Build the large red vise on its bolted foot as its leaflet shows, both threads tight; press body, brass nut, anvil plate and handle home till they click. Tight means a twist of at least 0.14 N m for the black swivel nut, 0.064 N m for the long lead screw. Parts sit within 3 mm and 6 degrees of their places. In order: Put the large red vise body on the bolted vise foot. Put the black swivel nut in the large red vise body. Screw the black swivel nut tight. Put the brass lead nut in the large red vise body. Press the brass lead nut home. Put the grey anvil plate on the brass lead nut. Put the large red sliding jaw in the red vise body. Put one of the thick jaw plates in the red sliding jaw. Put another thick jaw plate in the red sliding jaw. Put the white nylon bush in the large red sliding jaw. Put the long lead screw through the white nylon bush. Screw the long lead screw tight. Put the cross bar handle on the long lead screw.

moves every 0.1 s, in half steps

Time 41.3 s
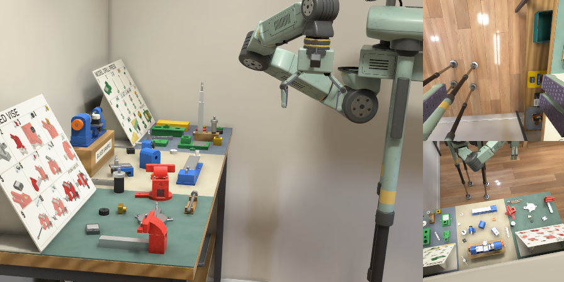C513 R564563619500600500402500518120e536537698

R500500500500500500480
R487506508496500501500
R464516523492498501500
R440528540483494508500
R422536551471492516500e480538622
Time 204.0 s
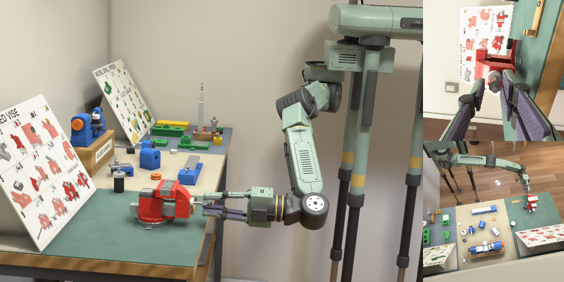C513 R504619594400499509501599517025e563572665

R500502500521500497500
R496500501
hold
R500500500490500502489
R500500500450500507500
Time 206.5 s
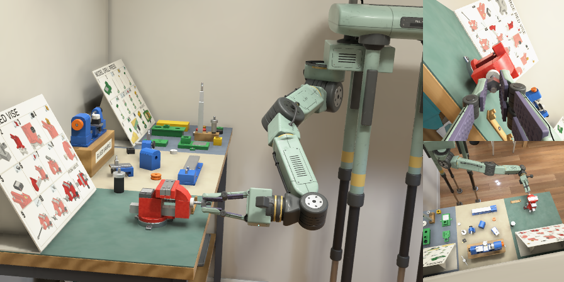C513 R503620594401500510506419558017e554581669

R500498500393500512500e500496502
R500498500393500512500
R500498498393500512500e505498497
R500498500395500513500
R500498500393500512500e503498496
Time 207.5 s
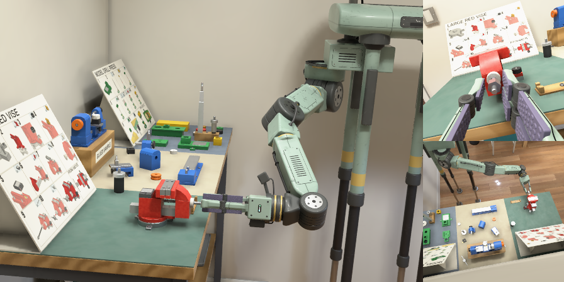C513 R503619594400500510510517598025e554581669

R500500500607500488500
R500502502605500489500
R500502500605500489500
R502500500603500487500
R502500500605502487500
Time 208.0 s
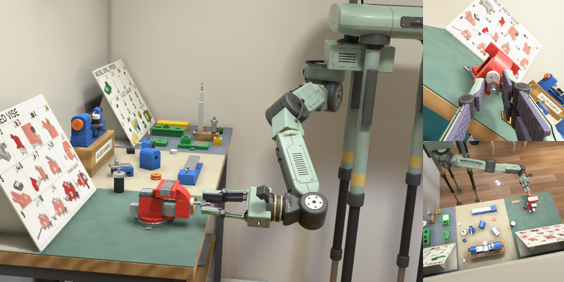C513 R503619594400500510507427568025e556577668

R500500500607502488500
R500500500607500488500
R500500500607500488500e504492499
R500500500605500487500e498502500
R500500500603500489500
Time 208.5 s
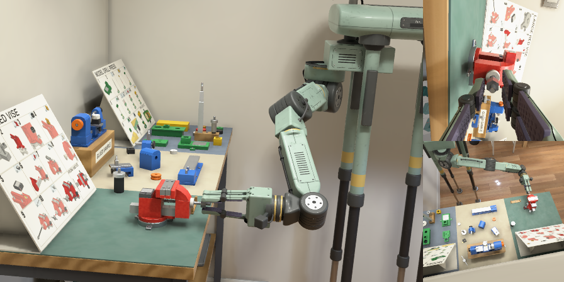C513 R503619594401500510497403478025e559576667

R500500500605500489500e500500500
R500498500607500488500
R498500500607500488500e498500500
R500498500605500489500
R500502500605500489500e498504500
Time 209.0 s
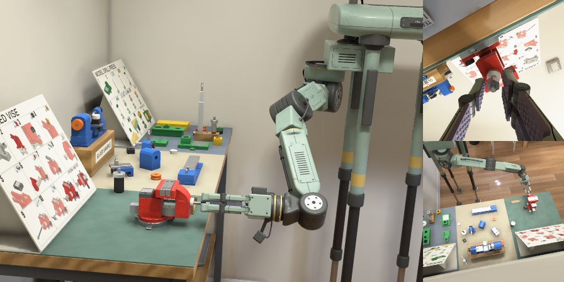C513 R503619594401500510490465407025e559575667

R500500500605500489500
R500500500607500488500
R500498500605500487500
R502500500603500489500e490510502
R500502500605500489500
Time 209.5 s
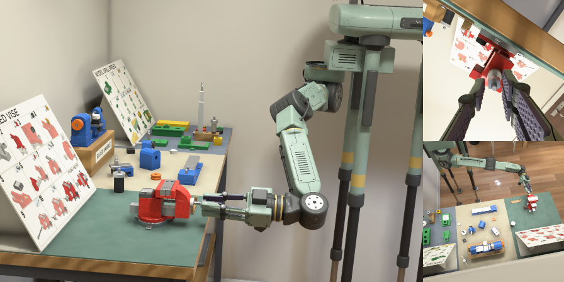C513 R503620594400500510492558419025e559575667

R498502502607502488500
R500498500607500490500
R502498498605500489500e496502499
R500500500605500487500
R498502502597502488500
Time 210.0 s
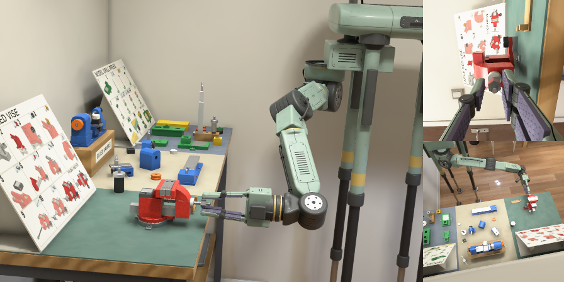C513 R503619594401500510500600504025e559575667

R500500498557500494500
hold
hold
R500500502492500501489
R500500502457500506500
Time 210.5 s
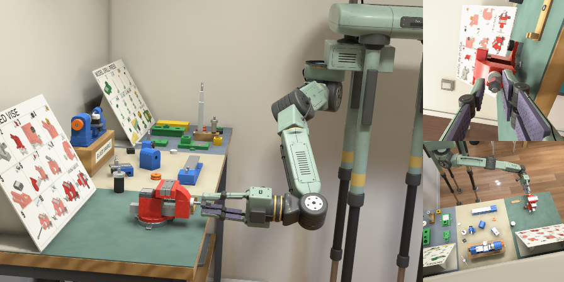C513 R503619594401500510501599515022e560574666

R500500500418500510500
R500500500397500511500
R500498500393500512500
R500498500395500513500
R500498500393500512500
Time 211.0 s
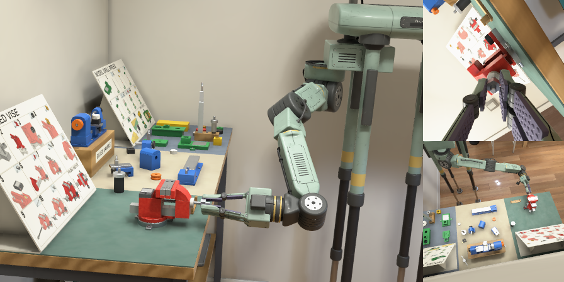C513 R503620594401500511492570429017e558577667

R500498500395500513500
R500498500397500513500e487518508
R500498500395500513500
R500498500393500512500
R500498500395500513500
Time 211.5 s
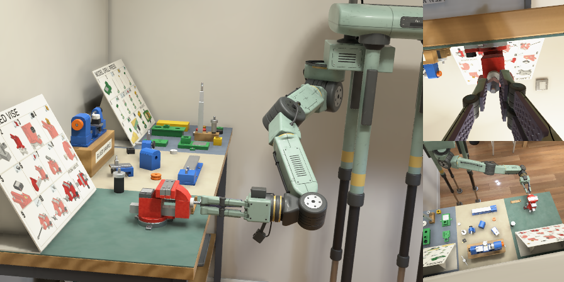C513 R503620594401501511490480403017e555581669

R500498500395500513500e498504500
R500498500393500512500
R500498500395500513500e500498500
R500498502395500513500
R500498500395500513500e500498500
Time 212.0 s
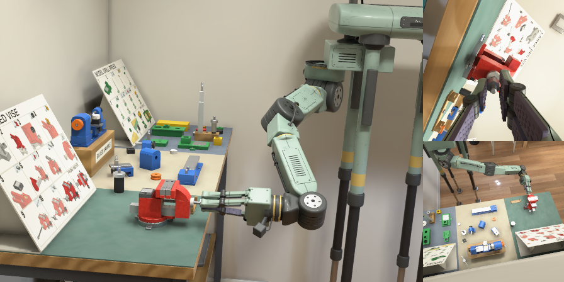C513 R503620594401501510496407463017e554581670

R500498500393500512500
R500498500395500513500e502498498
R500498502395500513500
R500498500393500512500e502496498
R500498500393500512500
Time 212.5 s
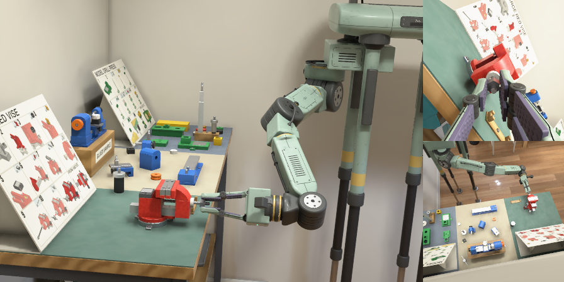C513 R503619594400500510505418556017e553581670

R500498500393500512500e502498498
R500500502395500511500
R500498500395500511500e503496496
R500500500395502513500
R500498500393502512500e504500499
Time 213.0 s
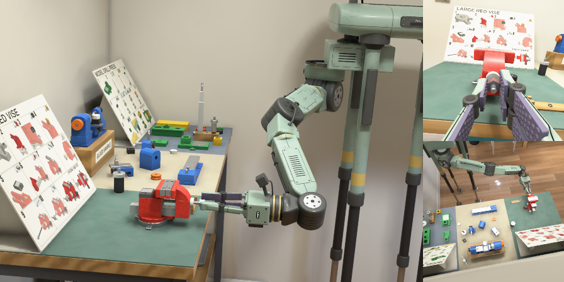C513 R502620594401500510510501599017e554581670

R502500502393500512500
R502498500407500510510
R500498500481500503508
R500500500559500495500
R500502500599500488500
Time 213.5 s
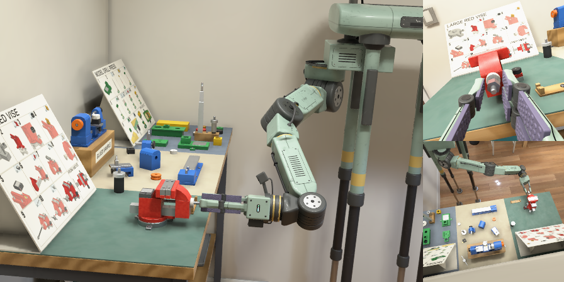C513 R503620594400500510510517598025e553581670

R500500500605500487500
R500500500605500489500
R500500500607500490500
R500500500605500487500
R502500500605500487500
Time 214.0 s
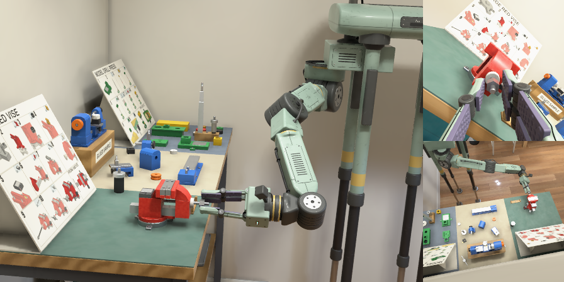C513 R503619594400500510507428569025e556577668

R500500500605500487500
R500500500607502488500
R500500500607500488500e507496495
R502500500607500488500
R498500502607500488500e496502499
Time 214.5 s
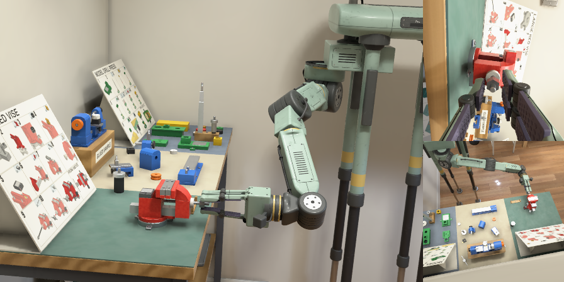C513 R503619594401500510497403478025e558575667

R500498500607500490500
R500500500605500489500e498502500
R502498498605500487500
R498502502607502488500e500500498
R500500500607500490500
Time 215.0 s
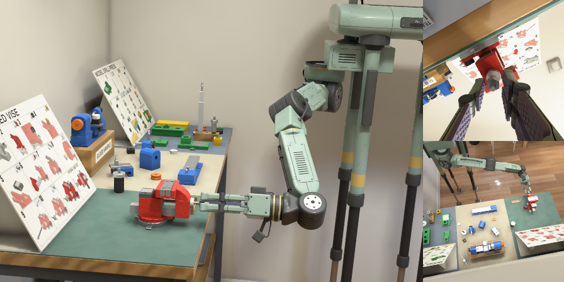C513 R502619595401500511490465407025e558575667

R500500500607500490500e498502500
R500498498605500487500
R500500500605500487500
R500500500607500488500e494504501
R500502500605500489500e491510503
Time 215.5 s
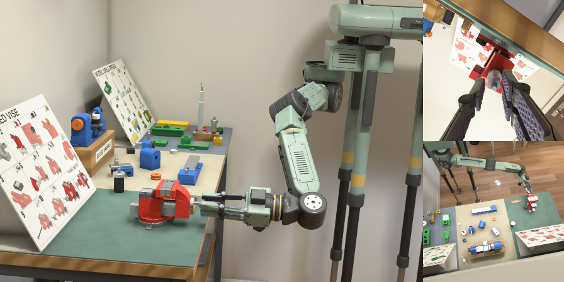C513 R503620594401500510492558419025e559575667

R498502502605500489500
R500498500607500490500e498500500
R502498500605500489500
R500502500607502488500
R500498500601500489500
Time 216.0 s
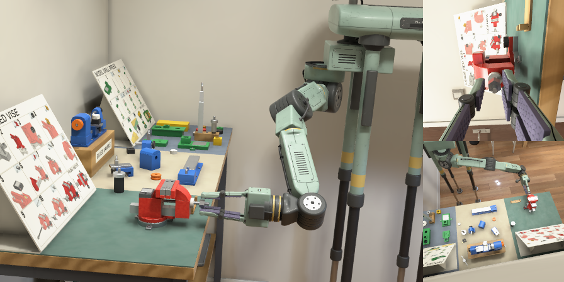C513 R503619594401500510500600504025e559575667

R500500500562500493500
R500500500521500497500
hold
hold
R500500500457500506489
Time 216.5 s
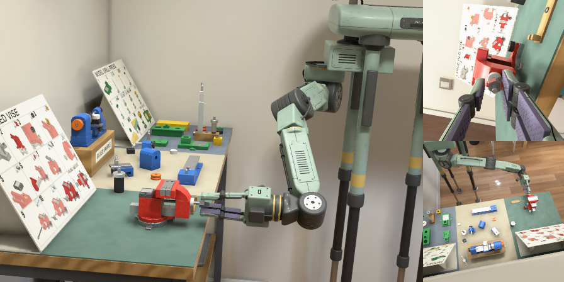C513 R503619594400500510502598518025e560574666

R500500500414500509500
R498502500397500511500
R500500500393500510500
R500498500393500512500
R500498500393500512500
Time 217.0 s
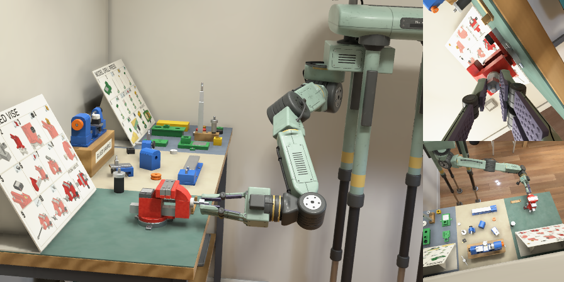C513 R502620594401500510493572431017e557576667

R500498500393500512500
R500498500393500512500
R500500502395500511500e480524509
R500500502395500511500
R500500502395500513500e493508505
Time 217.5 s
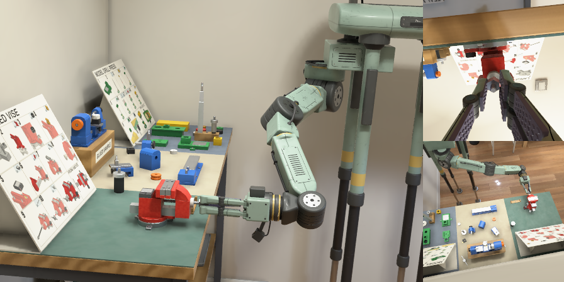C513 R502620594400501510490482402017e553580670

R500500500395500513500
R500498500393500512500e500496502
R500500500395500511500
R500498500395500511500e500496500
R500500500395500511500
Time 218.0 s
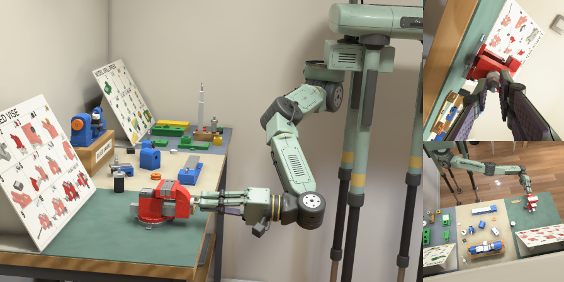C513 R502620594400500509496408462017e553581670

R500498500393500510500e500498498
R500498500393500512500
R500498500393500512500e502498498
R500498500395500513500
R500498500395500511500e502494498
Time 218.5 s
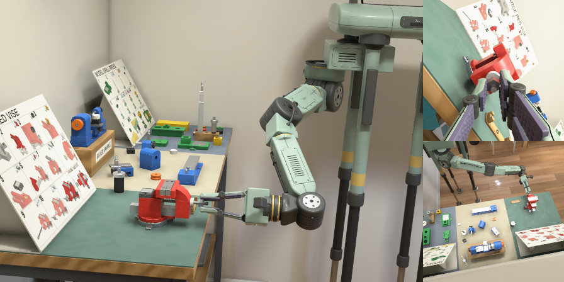C513 R502620594400500509505417555017e553581670

R500498500393500510500
R500498500395500513500e502500500
R500498500395500513500
R500498500393500512500e505498497
R500498502395500511500
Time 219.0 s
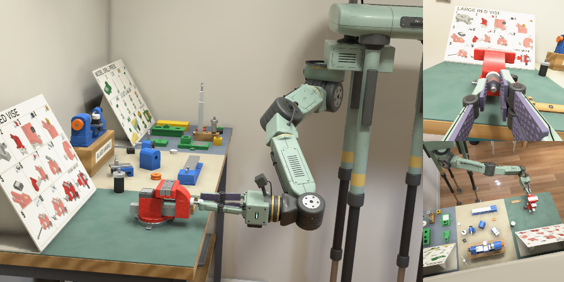C513 R502620594400500509509500600017e553581670

R502498500393500512500e502500500
R502498502407500510508
R502498500482500501500
R502498500559502495500
R500500500598500490500
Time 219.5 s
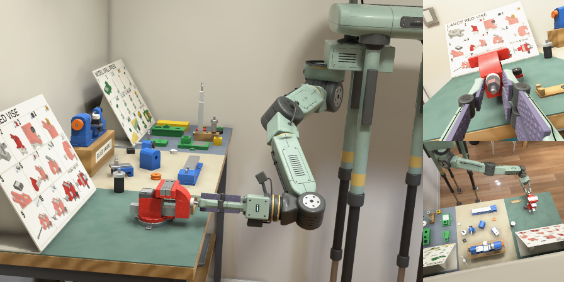C513 R502619595400499510509517598025e553581670

R500502500607500490500e515478492
R498500502607500488500
R500500500607500488500
R500502500605500487500
R500500498605500489500
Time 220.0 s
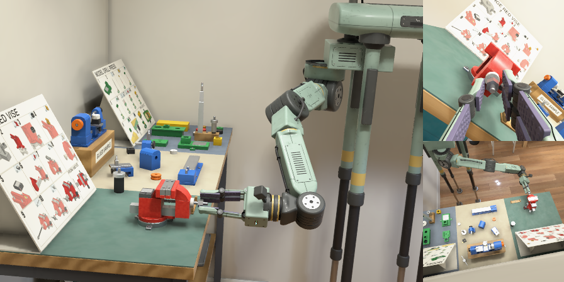C513 R502619595400500509506427568025e556576668

R500500500605500489500e505496495
R502500500607502488500
R500500500605502489500e500500500
R500498500607500490500e496502501
R500502502605500489500
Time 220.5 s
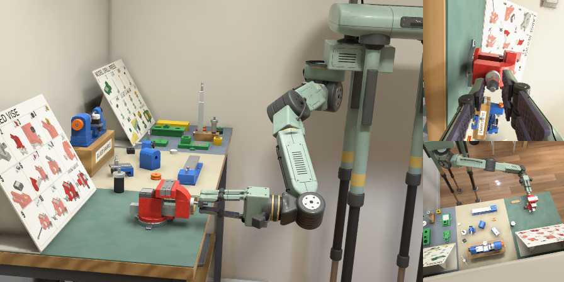C513 R502619595400500510498403477025e557575667

R500500500605500487500e498500500
R502500498605500487500
R498500500605500489500e498502500
R500498500607500490500
R500500502607500490500e498500500
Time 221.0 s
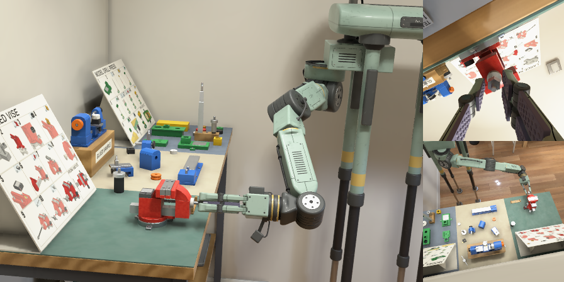C513 R502619595400500510491466407025e558575667

R502500500605500489500e498504500
R500502500605502487500
R500500500607500488500
R500496500605500489500e498500500
R500500500607500490500e491510503
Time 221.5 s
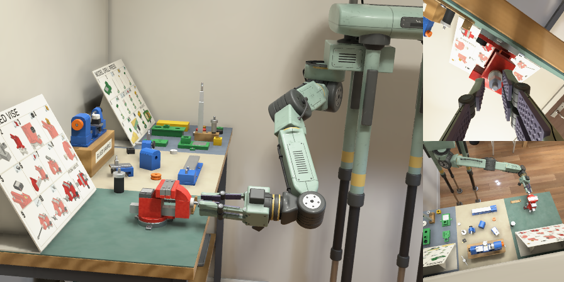C513 R502619595401500510492559420025e558575667

R498504500605500489500e496508501
R498500500605500489500
R500498500605500489500e498500500
R502498500605500489500
R500500502598500490500
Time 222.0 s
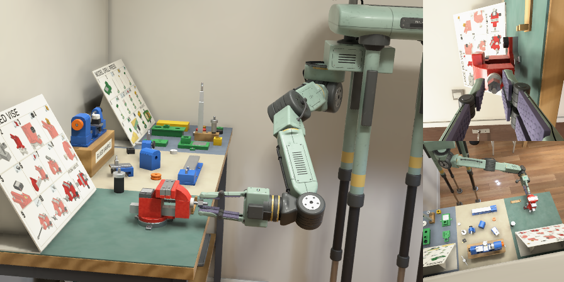C513 R502619595400499510500600504025e558575667

R500498498564500493500
hold
R500502500
R500502500500500500500
hold
hold
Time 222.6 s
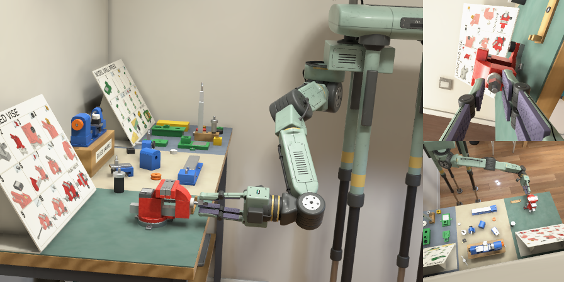C513 R502619595400500510502597523025e559575667

R500500500457500504489
R500500500414500509500
R500500502395500511500
R500500502393500512500
R500498500393500512500
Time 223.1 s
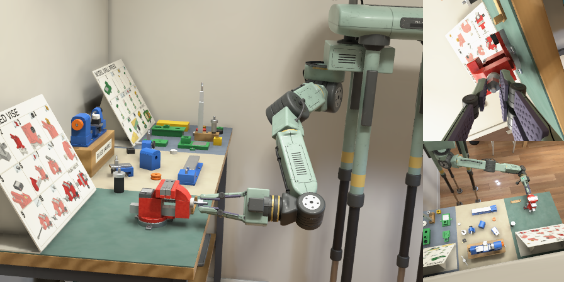C513 R502620595400500510495584446017e557576668

R500498500393500510500
R500498502393500510500e482520510
R500498502393500512500
R500498502395502513500
R500498502395502513500e497506504
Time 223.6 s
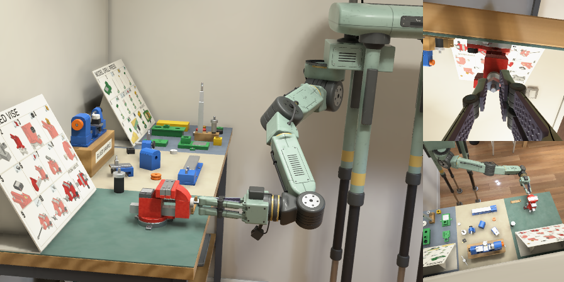C513 R502620594400501510490501400017e553580670

R500498502393500512500
R500498502393500512500e498498502
R500498502393500512500
R500498502395500511500e500494498
R500498502393500510500
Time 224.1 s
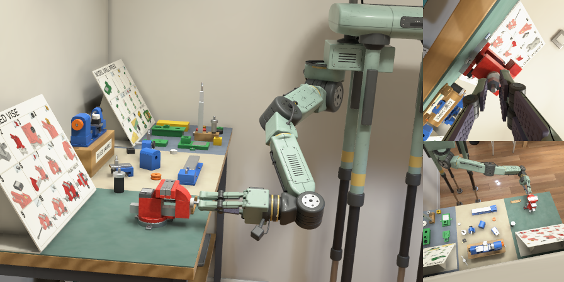C513 R502620595400501509495417444017e552581670

R500498502393502510500e502498498
R500498502393502512500
R500498502393502512500e505500497
R500498502393500512500
R500498502395500511500e501498496
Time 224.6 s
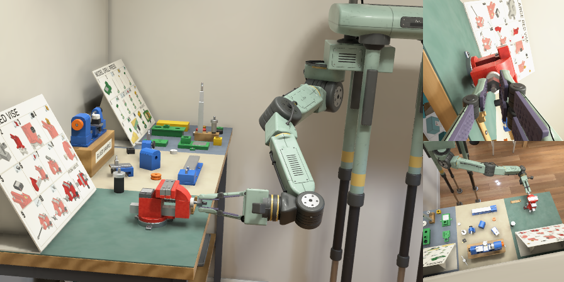C513 R501620595400500509503408539017e552581670

R500498502395500511500
R500498502395502513500e504500501
R500498502393502512500
R500498502393502512500e507498497
R500498502393500512500
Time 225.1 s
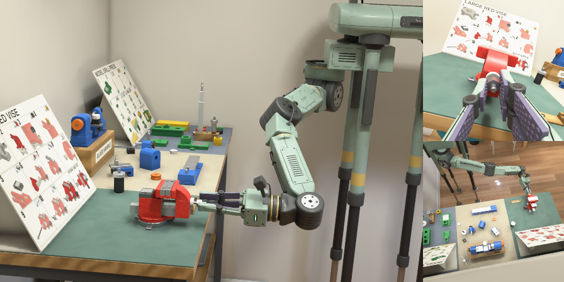C513 R501620595400500509509482598017e553581670

R500498502395500511500e500498498
R500498502395500513500
R500498502409502511508
R500498502481502503500
R500498500560500493500
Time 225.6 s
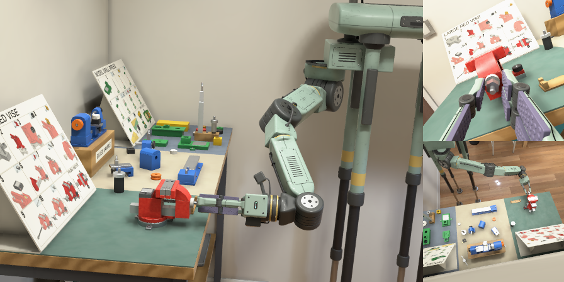C513 R501619595401499510509536593025e552582670

R502500498599500488500
R502500500607500490500
R500502500607500490500
R500500500607500488500
R500500500607500488500
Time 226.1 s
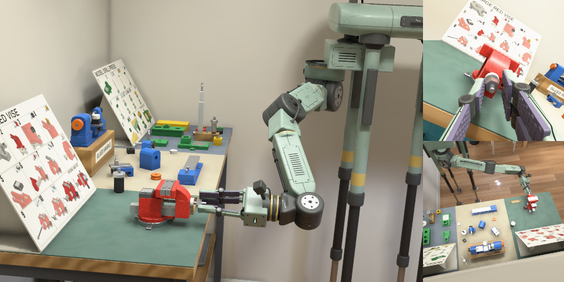C513 R501619595400499509508442581025e555578669

R500500500605500487500
R500500500603500489500
R500500498605500489500
R500502500605502489500e507496497
R500500500605502487500
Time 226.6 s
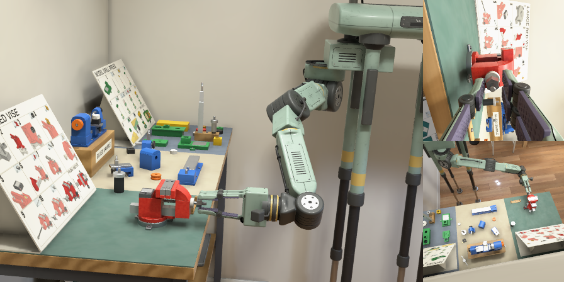C513 R501620595400500510500400497025e557575668

R500500500605500487500e496500499
R502498500605500489500
R500500502607500490500e496502501
R500498498605500489500
R500500500607500488500e498502500
